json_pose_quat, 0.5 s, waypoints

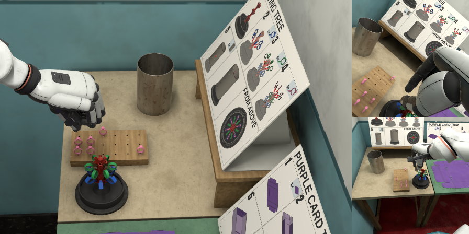R 547 -13 195, 17 -3 -99, 94 -31 17, 0, tips 21 51 177, 23 82 178, 9 62 105, -14 57 93, -30 55 84. Base. Camera 134 -906 1157, 44 57 -69, 83 -56 6
{"arm": {"position": [0.547, -0.013, 0.195], "rotation": [0.061, 0.806, 0.586, 0.059], "gripper": 0.000, "thumb": [0.021, 0.051, 0.177], "index": [0.023, 0.082, 0.178], "middle": [0.009, 0.062, 0.105], "ring": [-0.014, 0.057, 0.093], "little": [-0.030, 0.055, 0.084]}, "base": [0.000, 0.000, 0.000]}

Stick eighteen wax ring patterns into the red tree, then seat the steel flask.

{"arm": {"position": [0.563, 0.008, 0.167], "rotation": [0.101, 0.602, 0.792, 0.008], "gripper": 0.001, "thumb": [0.021, 0.050, 0.177]}}
